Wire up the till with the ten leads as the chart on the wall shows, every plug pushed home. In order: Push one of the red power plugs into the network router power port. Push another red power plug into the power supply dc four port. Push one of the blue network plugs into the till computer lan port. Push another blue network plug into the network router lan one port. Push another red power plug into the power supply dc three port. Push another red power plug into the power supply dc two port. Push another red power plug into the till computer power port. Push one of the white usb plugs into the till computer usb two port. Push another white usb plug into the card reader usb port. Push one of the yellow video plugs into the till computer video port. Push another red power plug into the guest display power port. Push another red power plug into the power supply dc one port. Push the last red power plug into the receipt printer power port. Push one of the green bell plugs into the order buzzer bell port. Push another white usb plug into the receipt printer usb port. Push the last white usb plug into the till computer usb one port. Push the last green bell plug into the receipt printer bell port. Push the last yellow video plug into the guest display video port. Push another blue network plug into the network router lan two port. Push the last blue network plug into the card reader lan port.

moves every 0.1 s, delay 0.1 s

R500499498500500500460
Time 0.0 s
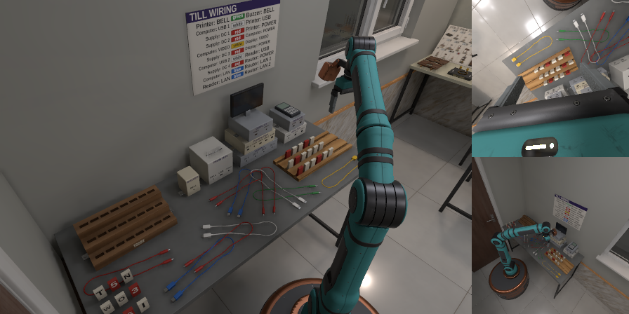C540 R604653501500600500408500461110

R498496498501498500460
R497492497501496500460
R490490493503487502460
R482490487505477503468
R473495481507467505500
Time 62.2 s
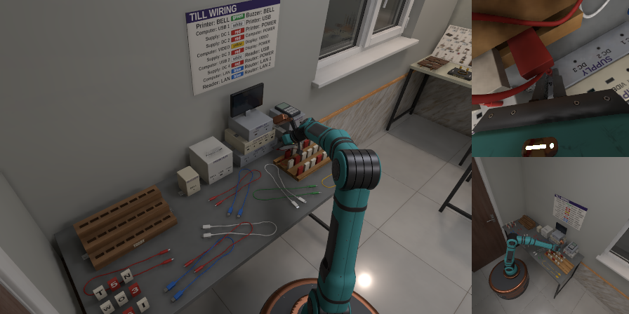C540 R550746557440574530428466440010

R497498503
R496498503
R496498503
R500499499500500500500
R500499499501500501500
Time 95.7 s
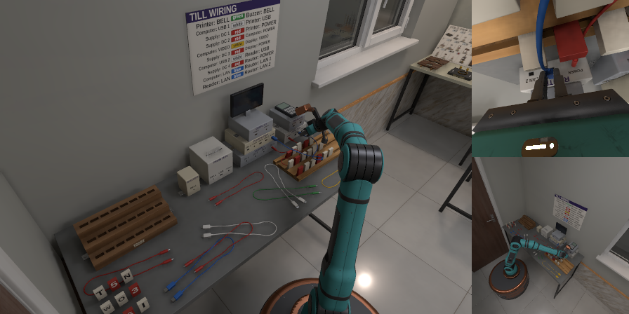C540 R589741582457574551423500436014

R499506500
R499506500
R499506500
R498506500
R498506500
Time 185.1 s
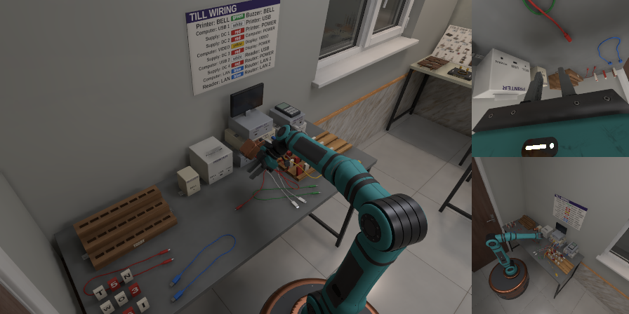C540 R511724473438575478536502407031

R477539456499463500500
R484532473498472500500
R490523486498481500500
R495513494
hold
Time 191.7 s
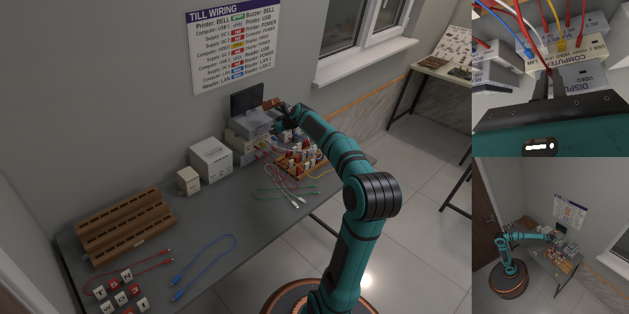C540 R542712545457574551423500436010

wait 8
R498498499
R497498501500500499500
R496498503
R496499505
R495499505
R495499505
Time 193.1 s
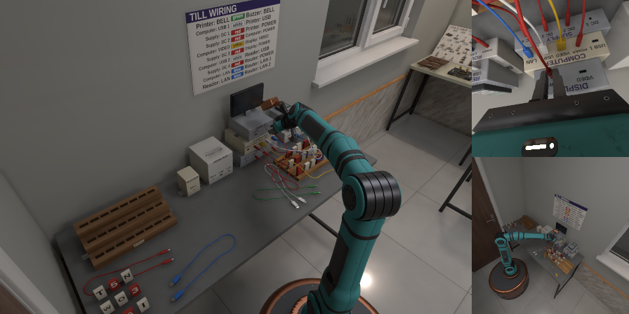C540 R541712546457575551423501436010

R495499505
R495499505
R494499505
R494499506
R493499506
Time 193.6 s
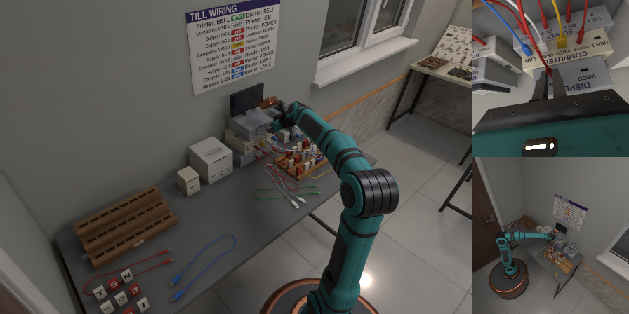C540 R540712548458575551423501436010

R493499507
R492499508
R491499509
R492499507
R499499499500500500500
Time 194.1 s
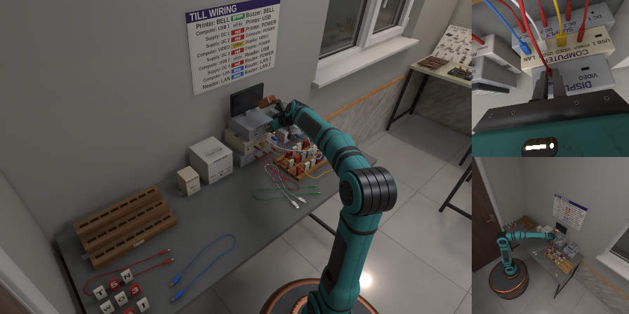C540 R538712549458576550423500436010

R500499498501500501500
hold
R500499498
hold
hold
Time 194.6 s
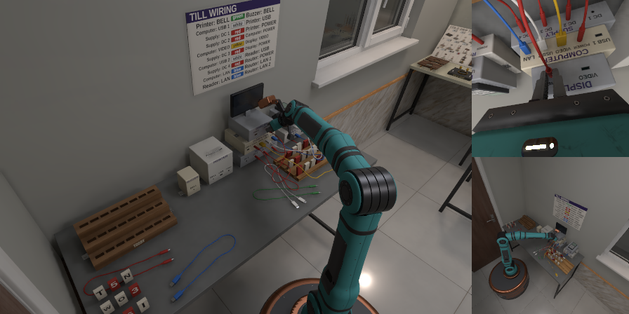C540 R538712549458575550423500436010

R499499498500500500511
R499499498501500501500
hold
R503493495
R507486489500500500508
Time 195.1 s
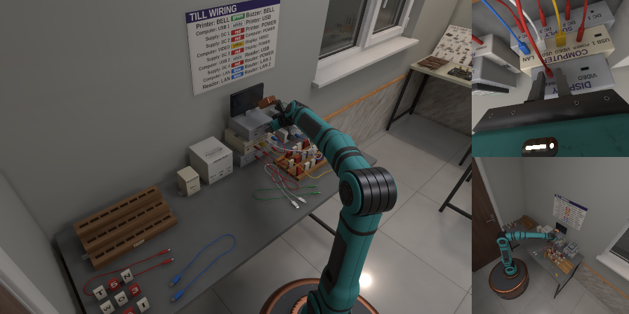C540 R538712549457575551423500436021

R504482476499504499500
R494483462497511498500
R479489447495518497500
R465496437493522496500
R456502431493524496500
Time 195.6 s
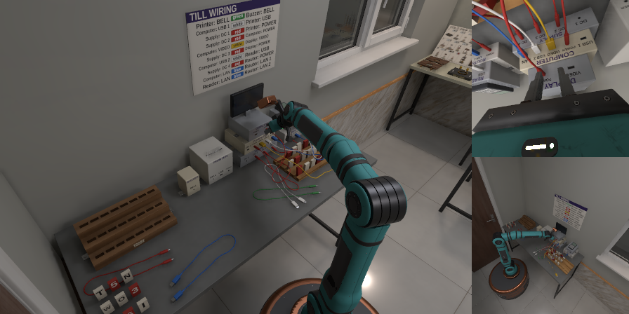C540 R535707535467578553415499447029

R450505429493525496500
R447507428493525497500
R446508427493525498500
R446509428494524499500
R445510427494523500500
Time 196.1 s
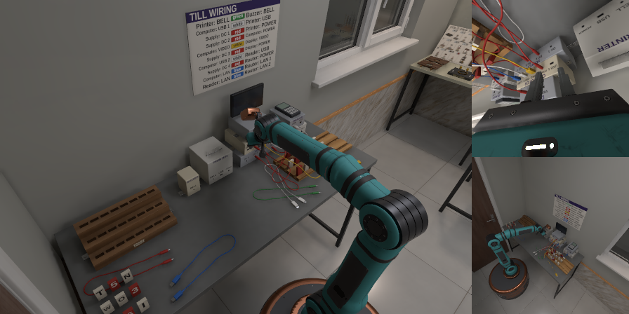C540 R517710511485584553403500474029

R445511427495523500500
R444512428495523500500
R444512428496523500500
R444512428496522501500
R444512428497522501500
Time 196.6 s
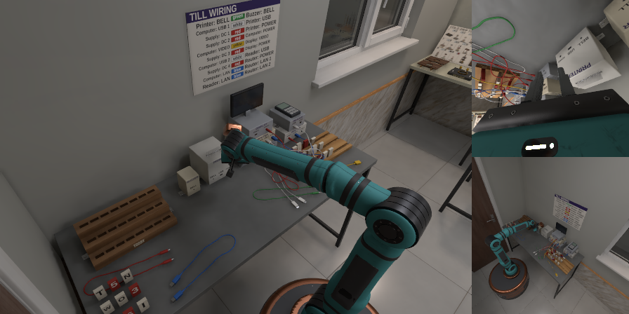C540 R494715481503587550400499507029

R444513427498522501500
R443513428498522500500
R443514428499523500500
R443514428499523500500
R443515428500523500500
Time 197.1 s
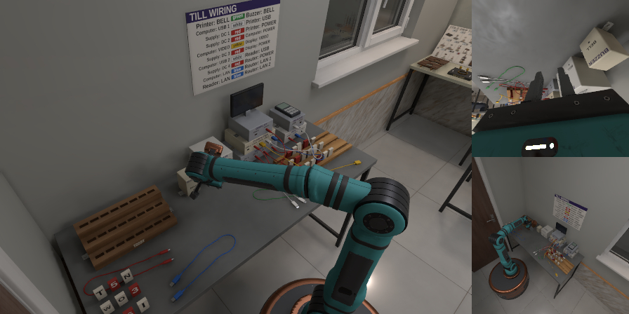C540 R473720454516587547406499535029

R443515428501523499500
R443515428501524499500
R443516428502525498500
R443516429502525497500
R443518430502526496500
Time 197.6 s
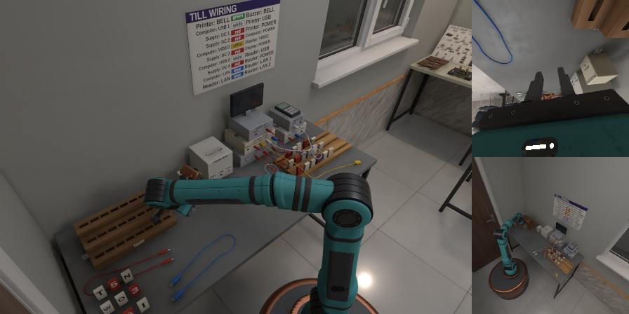C540 R452726427531585543422498562029

R443520431502528496500
R446522437502529496500
R451523446502528496500
R463521462501524497500
R476517478499518498500
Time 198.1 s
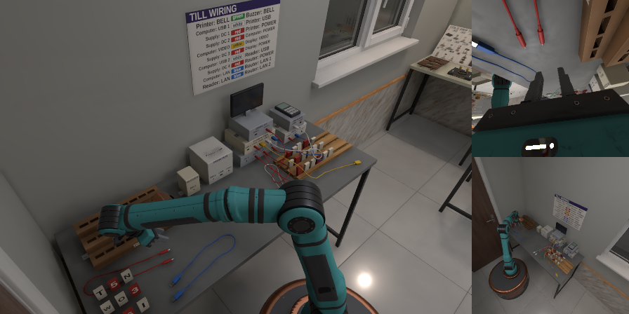C540 R432733404548581532448497585029

R488511490499511499500
hold
hold
R500500499499501500500
hold
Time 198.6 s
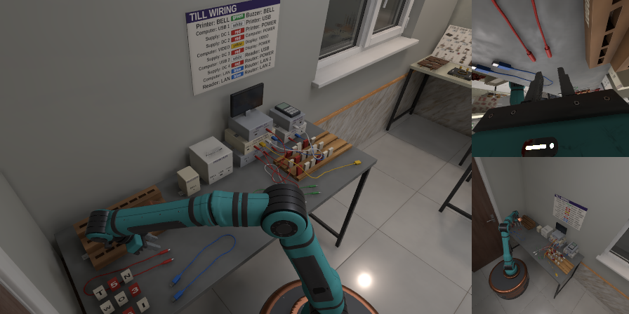C540 R429736402552581527456498590029

hold
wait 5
R502498499
R503498500
hold
hold
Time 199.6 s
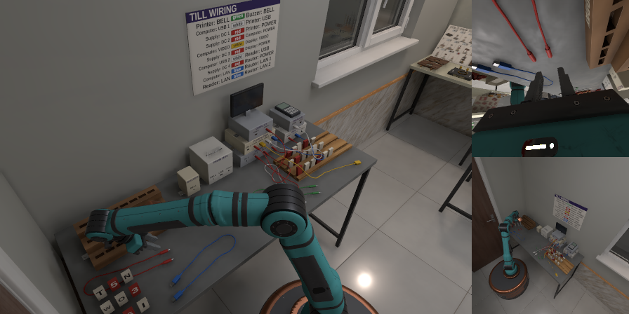C540 R429737402552581526456499590029

hold
R501499499
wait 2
R502502500
R503506500501500499500
R506514503502499496500
R509522505503498493500
